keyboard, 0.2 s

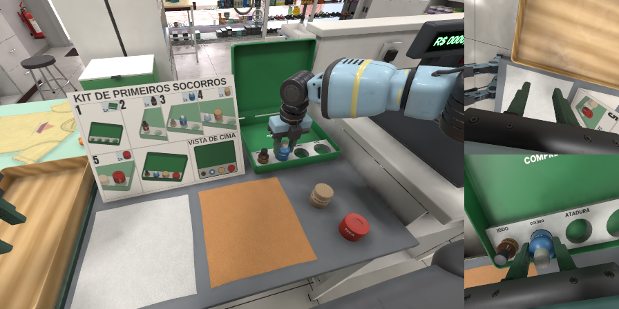R 164 440 462, 0 100 0, 97 0 24, 39. L -368 321 139, 0 100 0, -27 0 96, 40. Base. Head -15 45. Camera 1301, 0 71 71, 100 0 0

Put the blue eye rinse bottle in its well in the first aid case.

R> f5 x6
